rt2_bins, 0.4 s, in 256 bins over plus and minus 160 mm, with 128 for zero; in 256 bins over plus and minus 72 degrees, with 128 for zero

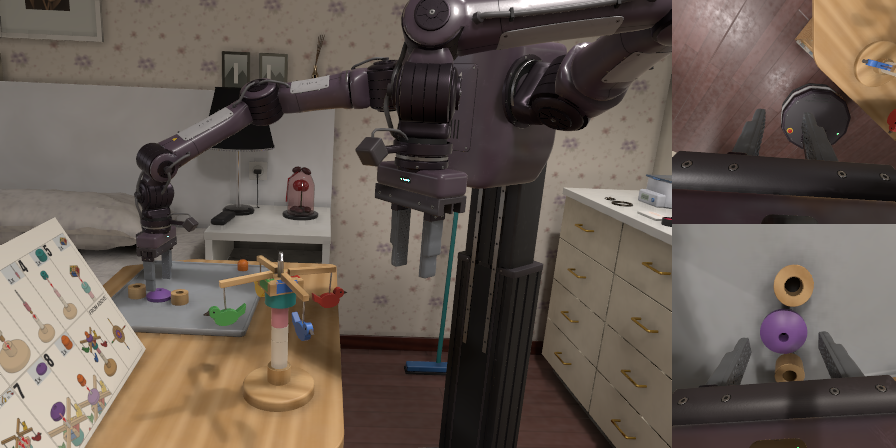R 541 -468 55, 0 0 -100, 69 72 0, 74. L 460 277 307, 0 0 -100, 0 -100 0, 40. Base. Camera 927 733 520, -58 -77 -25, -81 59 4

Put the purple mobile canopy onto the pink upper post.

0 128 128 108 127 128 137 83 128 128 128 128 128 128 163 128 128 128
